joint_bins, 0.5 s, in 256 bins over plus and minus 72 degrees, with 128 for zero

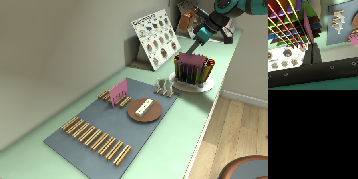R joints 38 -15 115 16 53 -32, 515 -295 178, 49 -11 -86, 22 97 0, 2. Camera 502 420 462, 31 -76 -57, -94 -34 -5

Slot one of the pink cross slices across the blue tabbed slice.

128 129 134 130 121 126 1
